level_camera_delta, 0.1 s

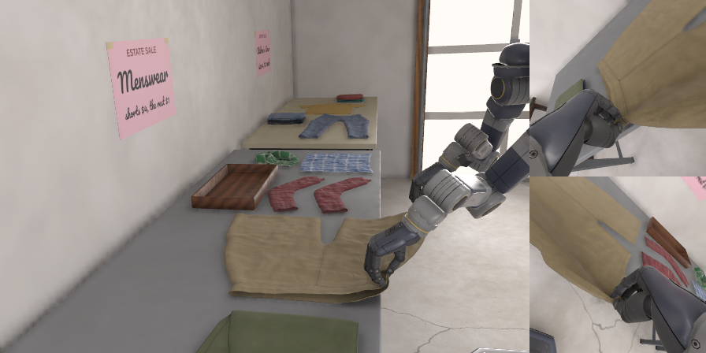R 451 533 1324, 0 100 0, -97 0 23, 0, tips 13 49 121, 21 57 126, 2 58 125, -12 51 122, -28 53 109. L 241 538 940, 0 100 0, 97 0 -23, 0, tips 14 -49 120, 19 -61 125, 3 -57 124, -12 -54 122, -28 -56 109. Base. Camera 1357, -2 30 95, 100 5 0

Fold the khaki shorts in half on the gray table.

R499494500t508532479i498475488m503487494r500501500l500500500 L499498500t506471481i501526488m501510495r500500500l500500500
